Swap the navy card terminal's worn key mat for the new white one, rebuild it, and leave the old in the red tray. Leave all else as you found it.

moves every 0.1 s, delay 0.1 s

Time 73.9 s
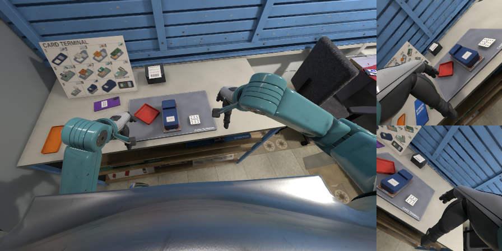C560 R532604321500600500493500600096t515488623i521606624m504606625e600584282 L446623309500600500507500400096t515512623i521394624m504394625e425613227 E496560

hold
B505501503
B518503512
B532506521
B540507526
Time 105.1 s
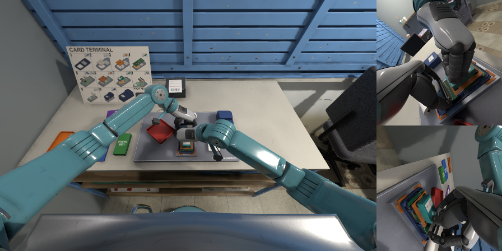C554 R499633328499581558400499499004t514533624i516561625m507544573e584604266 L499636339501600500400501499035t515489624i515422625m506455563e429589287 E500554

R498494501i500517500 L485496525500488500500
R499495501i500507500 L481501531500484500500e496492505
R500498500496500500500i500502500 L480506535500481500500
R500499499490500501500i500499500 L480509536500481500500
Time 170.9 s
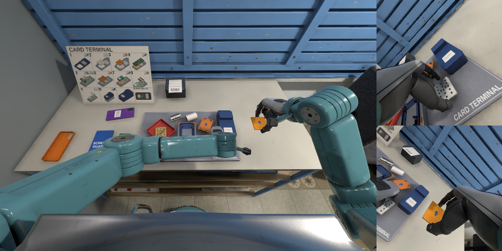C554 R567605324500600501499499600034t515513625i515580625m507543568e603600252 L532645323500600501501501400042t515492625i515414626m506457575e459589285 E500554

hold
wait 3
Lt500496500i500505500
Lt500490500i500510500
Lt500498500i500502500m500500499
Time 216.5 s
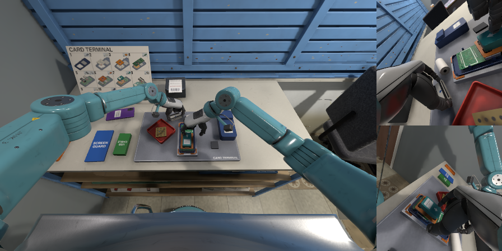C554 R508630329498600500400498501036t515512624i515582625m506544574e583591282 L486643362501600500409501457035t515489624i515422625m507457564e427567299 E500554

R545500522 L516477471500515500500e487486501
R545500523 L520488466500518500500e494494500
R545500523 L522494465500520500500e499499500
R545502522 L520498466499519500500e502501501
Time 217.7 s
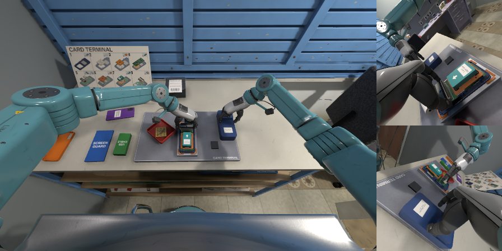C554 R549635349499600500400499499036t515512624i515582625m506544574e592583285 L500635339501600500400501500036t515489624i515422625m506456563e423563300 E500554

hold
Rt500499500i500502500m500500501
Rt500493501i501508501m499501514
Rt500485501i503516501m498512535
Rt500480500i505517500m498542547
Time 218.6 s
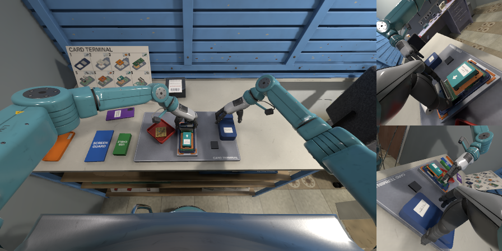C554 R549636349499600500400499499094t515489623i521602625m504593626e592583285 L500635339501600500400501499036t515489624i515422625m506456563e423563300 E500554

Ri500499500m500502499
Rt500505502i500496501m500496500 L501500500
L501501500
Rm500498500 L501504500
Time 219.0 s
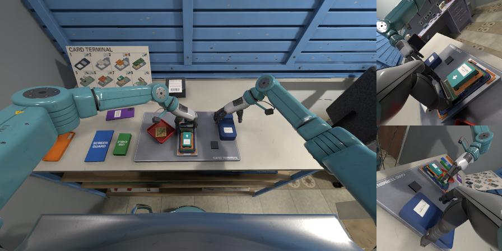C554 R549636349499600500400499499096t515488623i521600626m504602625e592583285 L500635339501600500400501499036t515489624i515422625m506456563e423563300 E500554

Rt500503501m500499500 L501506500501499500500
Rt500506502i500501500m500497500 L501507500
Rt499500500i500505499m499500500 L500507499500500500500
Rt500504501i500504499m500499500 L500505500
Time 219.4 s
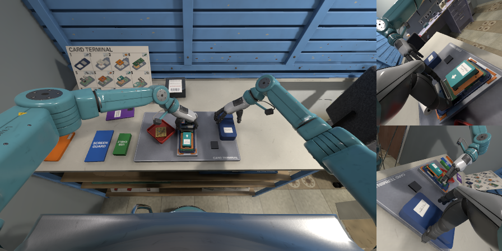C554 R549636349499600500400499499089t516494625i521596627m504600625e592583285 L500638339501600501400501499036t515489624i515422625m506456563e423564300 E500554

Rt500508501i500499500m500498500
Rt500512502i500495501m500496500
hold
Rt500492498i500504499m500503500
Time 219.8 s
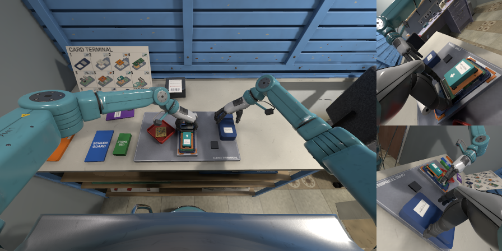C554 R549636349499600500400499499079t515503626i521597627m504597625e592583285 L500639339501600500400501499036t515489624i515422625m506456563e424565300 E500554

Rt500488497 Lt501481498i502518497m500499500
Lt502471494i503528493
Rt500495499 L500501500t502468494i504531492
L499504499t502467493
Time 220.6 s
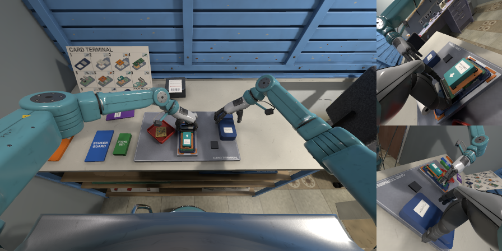C554 R549636349499600500400499499092t515493624i521600626m504600625e592583285 L500640339502600501400502499035t514488624i516422625m506455563e424566300 E500554

Lt502475496i502525495
L498507499t502476496i502524495
L499504499
L500501500t503475496
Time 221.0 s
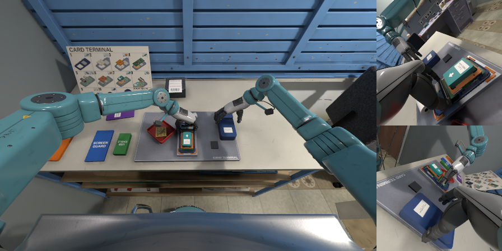C554 R549636349499600500400499499092t515493624i521600626m504600625e592583285 L500640339501600501400501499035t514489624i515422625m506455563e424566300 E500554

L500499501
L500499501
L500499500
Lt502474496i503525495
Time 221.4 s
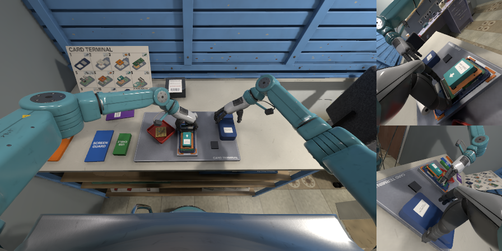C554 R549636349499600500400499499092t515493624i521600626m504600625e592583285 L500639339501600500400501499036t515489624i515422625m506455563e424566300 E500554

hold
Lt502475496i503524495
Lt501488499i501512498
Lt500501500i499500500
Li499499500
Lt500501500i500499500
Lt500501500i500498500
Lt500503500i500497500
Lt500508500i500490500m500501504
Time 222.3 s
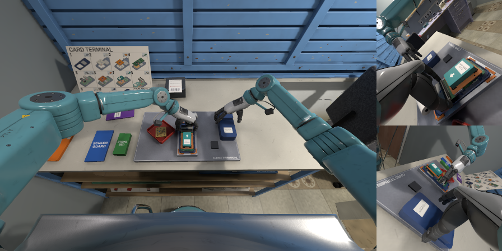C554 R549636349499600500400499499092t515493624i521600626m504600625e592583285 L500639339501600500400501499040t514492624i515419626m506455563e424566300 E500554

Lt501505500i500492500m500502507
Lt501502500m500502508
Lm500500506
L501495501500499500500t500499500m500500504
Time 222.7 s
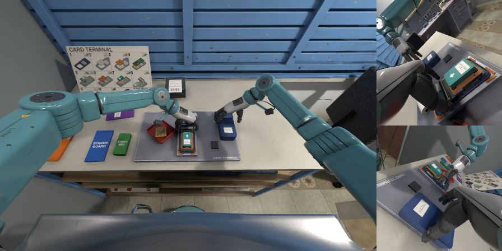C554 R549636349499600500400499499092t515493624i521600626m504600625e592583285 L500639339501600500400501499048t515497624i515411626m506457571e424566300 E500554

L501486504500498500500e499488503
L502483513500494500500m500500502
L505485525500488500500
L507492532500484500500
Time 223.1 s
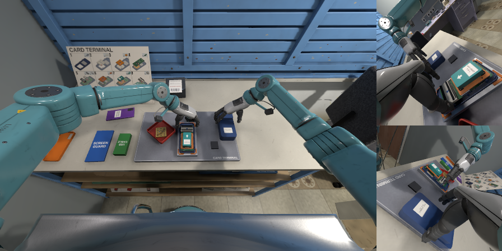C554 R549636349499600500400499499092t515493624i521600626m504600625e592583285 L501634343501600500400501492048t515496624i515411626m506457574e424562301 E500554

L507496535500483500500
L507501534500483500500
L507504534500483500500
L506508527501487500500
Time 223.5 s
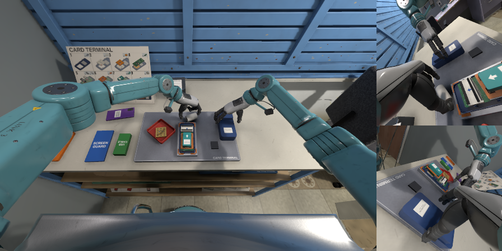C554 R549636349499600500400499499092t515493624i521600626m504600625e592583285 L504633357501600500405501468048t515496624i515411626m506457574e433562302 E500554

L504512517501492500500
L501511508501496500500
L500507504501498500500
L500503502
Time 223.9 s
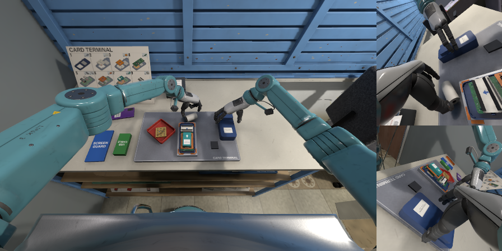C554 R549636349499600500400499499092t515493624i521600626m504600625e592583285 L505637364501600500409501458048t515496624i515411626m506457574e442565302 E500554

hold
hold
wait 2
L500506499
L501511498
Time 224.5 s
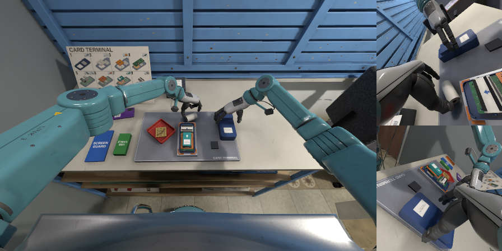C554 R549636349499600500400499499092t515493624i521600626m504600625e592583285 L505638364501600501409501458048t515496624i515411626m506457574e442566302 E500554

L501512499
L501509500
L500507500
L500504500
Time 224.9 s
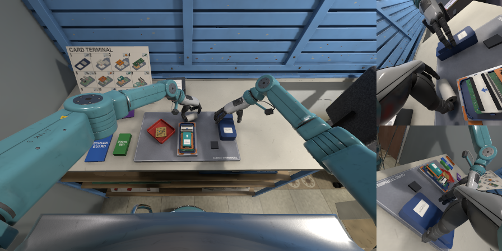C554 R549636349499600500400499499092t515493624i521600626m504600625e592583285 L505642364501600501409501458048t515496624i515411626m506457574e444569301 E500554

hold
hold
L500500500
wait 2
Lt500494500i500505500
Lt500489500i500511500
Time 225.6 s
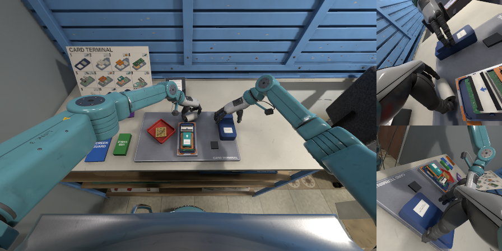C554 R549636349499600500400499499092t515493624i521600626m504600625e592583285 L505643364501600501409501458048t515496624i515411626m506457574e445569300 E500554

Lt500488500i500511500
Lt500497500i500503500m500500499
Lt500495500i500505500m500500497
hold
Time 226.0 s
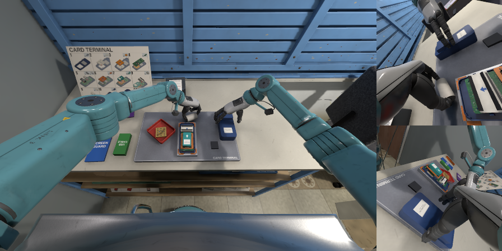C554 R549636349499600500400499499092t515493624i521600626m504600625e592583285 L505643364501600501409501458036t515488625i515419626m506457574e445569300 E500554

L500496500t501493499i501506499m500500497
L499489499i501506499m500500497e491490505
L498481494500504500500i501507499m500500497e482484506
L496475484499509500500t500493500m500500497e472482506
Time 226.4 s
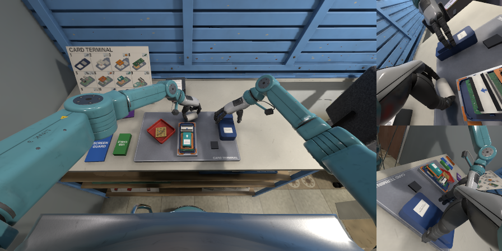C554 R549636349499600500400499499092t515493624i521600626m504600625e592583285 L505641363501600501409501458035t515487624i515419625m506457570e443567301 E500554

L494476476499514500500m500500497e469484503
L492480471500517500500
L492484469500518499500m500500497
L492488469500518499500
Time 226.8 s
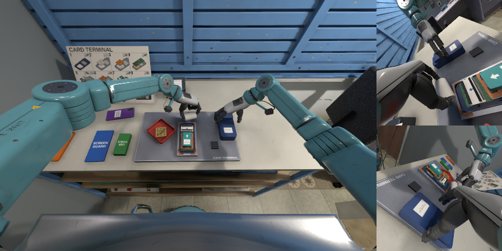C554 R549636349499600500400499499092t515493624i521600626m504600625e592583285 L503631355501600501403501475035t515487625i515420625m507456567e431561303 E500554

L493492474499516500500
L495498480499513500500
L497502487499508500500
L498503494500504500500
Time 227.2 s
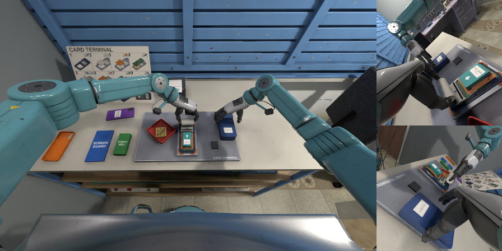C554 R549636349499600500400499499092t515493624i521600626m504600625e592583285 L500628344502600501400502497035t515487625i515420625m507457565e423560301 E500554

L499501498
hold
L500500500499500500500
hold
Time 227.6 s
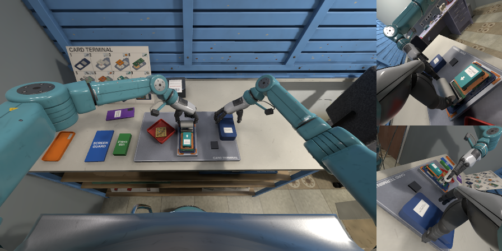C554 R549636349499600500400499499092t515493624i521600626m504600625e592583285 L500629342502600501400502501035t515487625i515420625m507457565e423561301 E500554

hold
hold
R500509500 L500504499500500501500
R500518500500501500500 L500508499
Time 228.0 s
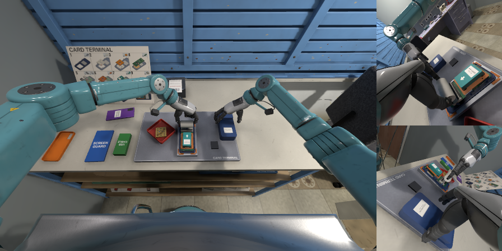C554 R549636349499600500400499499092t515493624i521600626m504600625e592583285 L500629342502600500400502501035t515487625i515420625m507457565e423561301 E500554

R500519500 L500510500500500501500
R500514499 L500508501
R500509500 L500504500
R500505500
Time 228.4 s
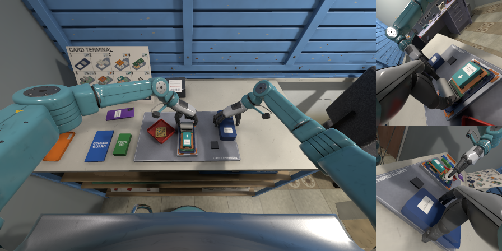C554 R549643349499600500400499500092t515493624i521600626m504600625e590585285 L500632342500600500400500501035t515487625i515420625m507457565e424562301 E500554

hold
hold
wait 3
Rt500505500i500496500m500495500 Lt500497500i500503500
Rt500511500i500491500m500489500 Lt500499500i500501500
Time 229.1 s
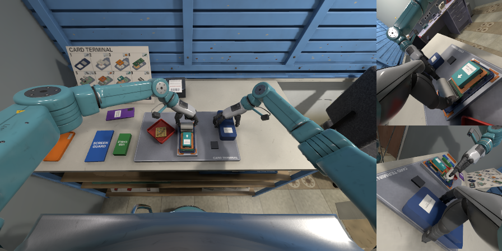C554 R549644349499600500400499500091t515494624i521600626m504600625e589585285 L500632342500600500400500501035t515487625i515420625m507457565e424563301 E500554

Rt500511500i501490499m500488500 Lt500501500i500499500
Rt500510500i501491499m500489500 Lt500502500i500498500
Rt499500500i500497500m500499500 Lt500502500i500498500
Rt500505500i500500501m500499499 Lt500503500i500497500
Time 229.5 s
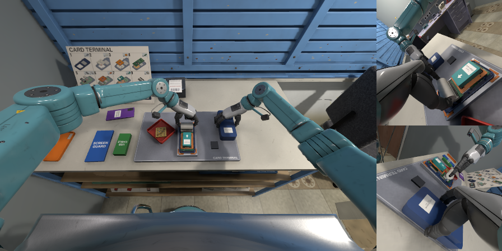C554 R549644349499600500400499500071t516503625i521589625m504589626e589585285 L500632342500600500400500501037t515489625i515418625m507457565e424563301 E500554

Rt500512500i500497500m500498499 Lt500506500i500493500m500500504
Rt501518500i500493501m500495500 Lm500500506
Rt500515500m500494500 Lm500500506
R500500500t500516499i499490500m500492499 Lm500500505
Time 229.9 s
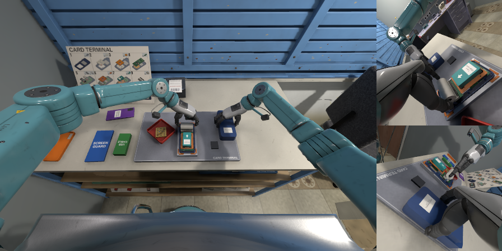C554 R549644349499600500400499500069t516506625i521590626m504590625e589585285 L500632342500600500400500501046t515495625i515411625m507457569e424563301 E500554

R500496500m500491499 L499496499m500500504e498494501
R500487500 L496486498e493488502
R498474499i500491500 L487480493e480485499
R493462497 L472481485e464485492
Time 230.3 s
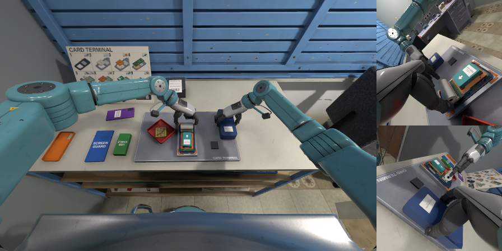C554 R549640349499600500400499500069t515505624i521589626m504589625e590584285 L498629341500600500400500501047t515496625i515411625m507457574e423560301 E500554

R480461493 L461485479e455487486
R465469487 L457488477e453489480
R454481482 L456492475499499499500e455491477
R450488481 L456492476
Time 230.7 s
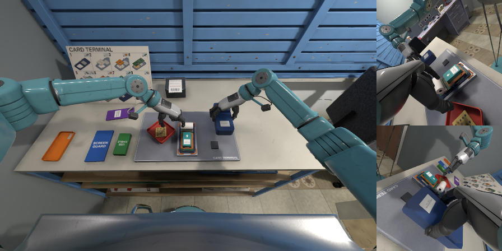C554 R538626345499600500400499500069t515505624i521589626m504589625e593583285 L482623332501600501400501500047t515496625i515411625m507457574e406554296 E500554

R448492481 L456493476
R448492481500499501500 L457493476
R448493481 L464497479
R449494480500499500500 L476502487500499500500
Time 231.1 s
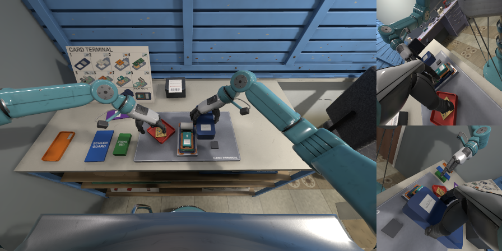C554 R517622337499600500400499499069t515505624i521589626m504589625e586586286 L464620322501600500400501499047t515496625i515411625m507457574e388551283 E500554

R458498484 L487505493
R472504490 L494504497
R485508495 L497502499
R494506497
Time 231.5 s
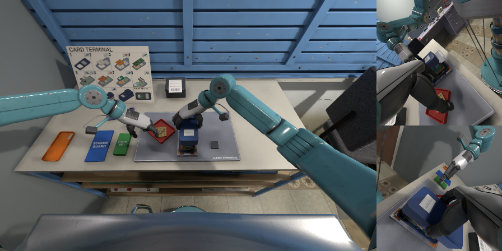C554 R501622331499600500400499498069t515505624i521589626m504589625e577588287 L459621319502600501400502499047t515496625i515411625m507457574e383552277 E500554

R497502499 L500500500
hold
R500500500
hold
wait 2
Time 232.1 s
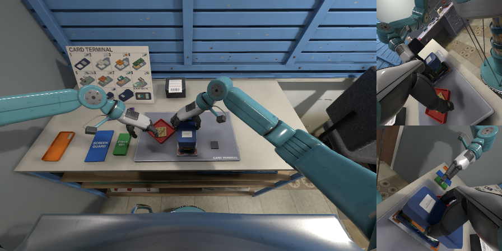C554 R500623330499600500400499498069t515505624i521589626m504589625e576589287 L459621319501600500400501499047t515496625i515411625m507457574e383552277 E500554

R500508500
R500517499501499500500
R500522499
R500523500
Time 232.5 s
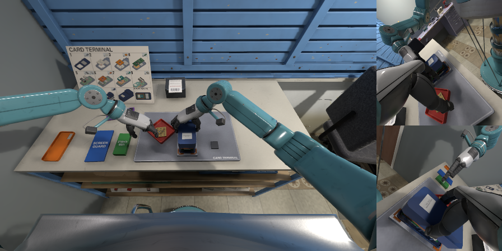C554 R500628330499600501400499498069t515505624i521589626m504589625e576590286 L459621319501600500400501499047t515496625i515411625m507457574e383552277 E500554

R500519500
R500514500
R500510500
R500508500
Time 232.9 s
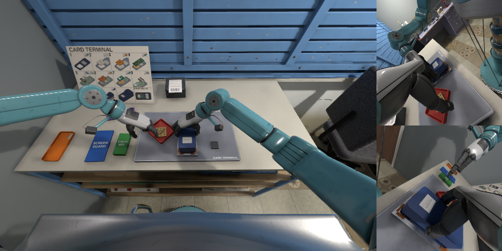C554 R500635330499600501400499498069t515505624i521589626m504589625e575592284 L459621319501600500400501499047t515496625i515411625m507457574e383552277 E500554

R500505500
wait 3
Rt501521499i500489500
Rt502534496i499480499m501487499
R501503499t503541493i499475498m501485498
R502507499t503541492i499474497m501483498
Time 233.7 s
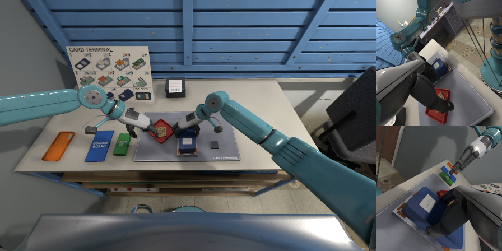C554 R500637330499600501400499498068t515506624i521589626m504589625e575593284 L459621319501600500400501499047t515496625i515411625m507457574e383552277 E500554

R502511499
R503513498
R503513498i500475497m500484498
Rt502538493i500477498m500486498
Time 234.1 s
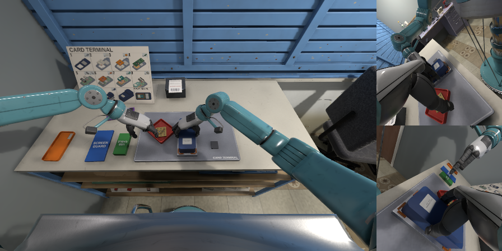C554 R500638331498600502400498498067t516506624i521588625m504589625e575593284 L459621319501600501400501499047t515496625i515411625m507457574e383552278 E500554

R502509499t502534495i500479499m500487499
R501505499t501530496i500482499m500488499
R501502500t501526497i500484499m500489499
R500499500t501524498i500486500m500490499
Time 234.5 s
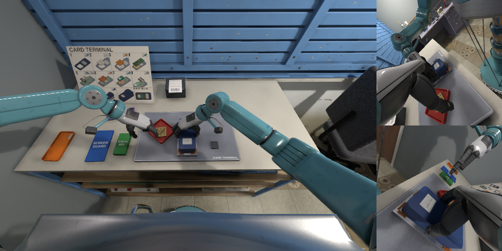C554 R500638330499600502400499498068t515506624i521589625m504589625e575593283 L459621319501600500400501499047t515496625i515411625m507457574e383552278 E500554

Rt501523498
Rt501522498i500487500
Rt501525498i499485500
Rt501529497i499482499m500488499
Rt501531496i499481499
Rt501516499i500491500m500494499
Rt501500500i501500500m501500500
Rt500499500i500501500m500501500
Rt500498500i500502500m500501500
Rt500498500i500502500m500502500
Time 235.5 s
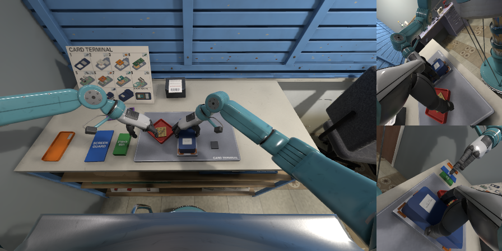C554 R500638330499600501400499498072t516504624i521591625m504591625e575593283 L459621319501600500400501499047t515496625i515411625m507457574e383552277 E500554

Rt500498500i500503500m500503500
Rt500492500i500508500m500508500
Rt500490500m500509500
Rt500493500i500505500m500506500
hold
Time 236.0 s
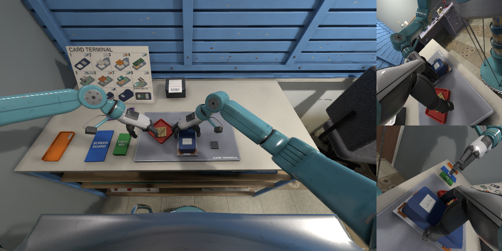C554 R500637330499600501400499498090t515494624i521599625m504599625e575593283 L459621319501600500400501499047t515496625i515411625m507457574e383552277 E500554

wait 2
R500494500
R500485500
R506476499e511491505
R517471496
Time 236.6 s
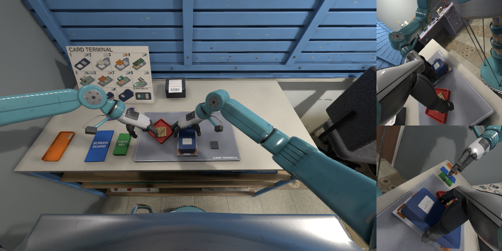C554 R500635330499600501400499497092t515493624i521600625m504600625e575592284 L459621319501600500400501499047t515496625i515411625m507457574e383552277 E500554

R530472493
R542478490499501500500
R548483488
R549485488
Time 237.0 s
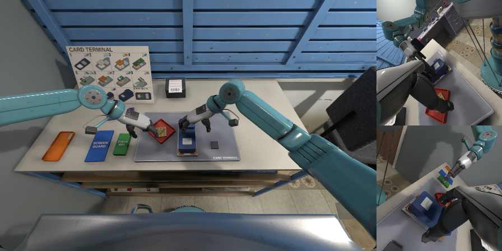C554 R512623327499600501400499498092t515493624i521600625m504600625e587589283 L459621319501600500400501499047t515496625i515411625m507457574e383552277 E500554

R549486488499500500500
R549487488
R542491490
R529499493499500500500
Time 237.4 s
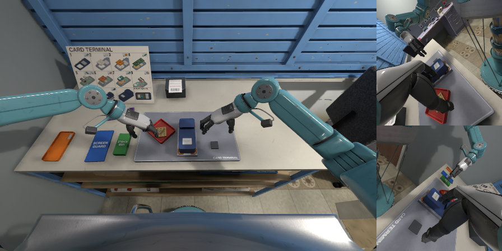C554 R532617322499600501400499499092t515493624i521600625m504600625e604585274 L459621319501600500400501499047t515496625i515411625m507457574e383552277 E500554

R516503496
R508503498
R503501500
hold
